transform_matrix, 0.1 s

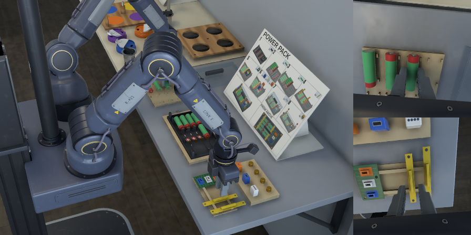R 406 -358 67, 0 0 -100, -2 -100 0, 22. L 470 283 25, 0 0 -100, 100 -1 0, 17. Base. Camera -120 -1261 1169, 30 72 -63, 93 -37 2
right matrix: 1.000 -0.018 0.001 0.406 -0.018 -1.000 0.001 -0.358 0.001 -0.001 -1.000 0.067; gripper: 0.022
left matrix: 0.012 1.000 -0.001 0.470 1.000 -0.012 -0.004 0.283 -0.004 -0.001 -1.000 0.025; gripper: 0.017
base: 0.000 0.000 0.000

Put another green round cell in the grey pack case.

left matrix: 0.013 1.000 -0.001 0.470 1.000 -0.013 -0.003 0.283 -0.003 -0.001 -1.000 0.030; gripper: 0.000
